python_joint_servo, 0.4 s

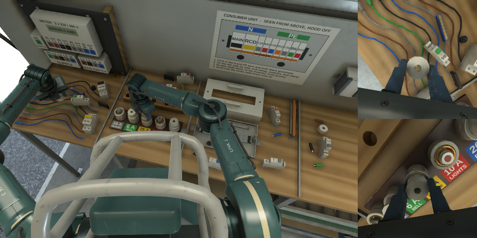R joints 84 -2 -95 50 -92 83 -71, 551 28 73, 0 -1 -100, -83 -56 1, 34. L joints 98 43 -107 64 86 -68 46, 642 372 154, 32 13 -94, 38 -92 0, 35. Torso joints 381. Base. Camera -1 -48 943, 50 -6 -86, -14 -99 -1
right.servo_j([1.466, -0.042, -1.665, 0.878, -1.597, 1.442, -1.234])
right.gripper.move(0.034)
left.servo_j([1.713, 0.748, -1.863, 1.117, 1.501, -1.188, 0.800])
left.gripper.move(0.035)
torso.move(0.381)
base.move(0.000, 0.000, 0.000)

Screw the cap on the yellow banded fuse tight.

right.servo_j([1.462, -0.032, -1.656, 0.893, -1.604, 1.436, -0.340])
right.gripper.move(0.000)
left.servo_j([1.714, 0.748, -1.863, 1.118, 1.501, -1.188, 0.801])
left.gripper.move(0.000)
